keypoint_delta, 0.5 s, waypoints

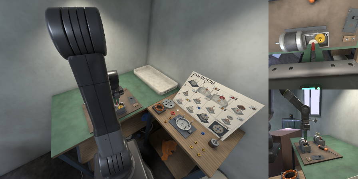R -131 556 494, 0 100 0, 85 0 52, 9. Camera 1528, 0 66 75, 100 0 0

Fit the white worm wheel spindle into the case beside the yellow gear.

R500517499504501503497500498
